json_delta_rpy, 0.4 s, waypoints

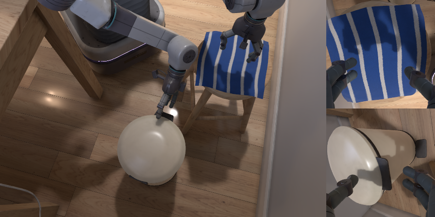R 668 -72 386, 34 -49 -80, -40 70 -59, 75, tips 0 -47 145, 12 45 146, -12 45 146. L 658 220 529, 3 -4 -100, -83 -56 0, 79, tips 0 49 145, 12 -47 146, -12 -47 146. Camera 924 -228 1217, -29 17 -94, 51 86 0

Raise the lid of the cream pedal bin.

{"right": {"position": {"x": 15.5, "y": -24.2, "z": -14.4}, "rotation": {"roll": -5.7, "pitch": -4.7, "yaw": 0.8}, "thumb": {"thumb_x": 0.0, "thumb_y": 0.1, "thumb_z": -0.4}, "index": {"index_x": 0.0, "index_y": 0.3, "index_z": 0.0}, "middle": {"middle_x": 0.0, "middle_y": 0.3, "middle_z": 0.0}}, "left": {"position": {"x": 0.2, "y": -0.1, "z": 0.4}, "rotation": {"roll": 0.0, "pitch": -0.1, "yaw": 0.0}, "thumb": {"thumb_x": 0.0, "thumb_y": 0.1, "thumb_z": -0.1}, "index": {"index_x": 0.0, "index_y": -0.3, "index_z": 0.0}, "middle": {"middle_x": 0.0, "middle_y": -0.3, "middle_z": 0.0}}}
